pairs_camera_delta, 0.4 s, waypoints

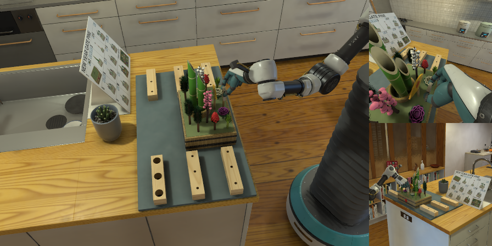R 155 -127 1286, -45 65 62, -12 -73 67, 13, tips 15 27 124, 15 66 125, 6 45 62, -10 43 56, -22 42 51. Base. Camera 1054, -6 -67 -74

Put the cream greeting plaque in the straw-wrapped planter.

position x=+1 y=+3 z=+3 grip=-13 thumb thumb_x=+1 thumb_y=+8 thumb_z=-2 index index_x=+1 index_y=-7 index_z=-2 middle middle_x=+0 middle_y=+0 middle_z=+0 ring ring_x=+0 ring_y=+0 ring_z=+0 little little_x=+0 little_y=+0 little_z=+0 | base forward=+0 left=+0 turn_left=+0.0
